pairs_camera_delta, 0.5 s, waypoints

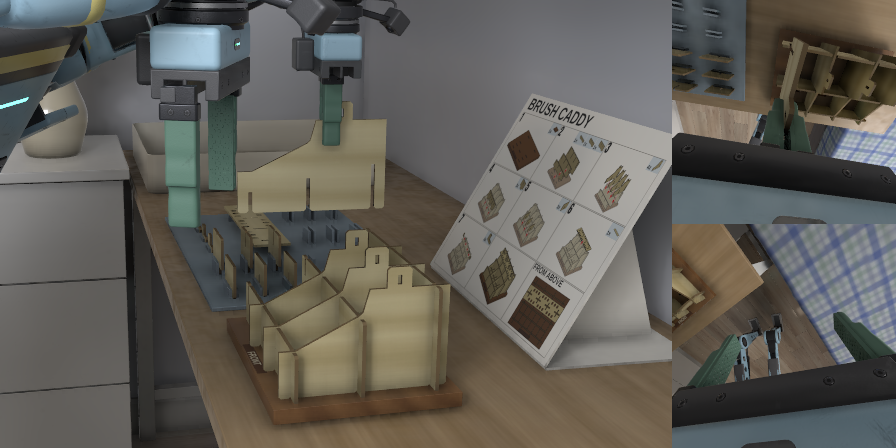R -96 -25 749, -2 97 25, -10 24 -96, 110. L -7 -107 1220, -2 97 26, 21 26 -94, 3. Base. Camera 1200, 2 -97 -24

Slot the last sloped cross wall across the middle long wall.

R: position x=+0 y=+0 z=+0 | L: position x=-2 y=+82 z=+19 rotation rx=-0.6 ry=-2.9 rz=-1.0 grip=-3 | base forward=+0 left=+0 turn_left=+0.0
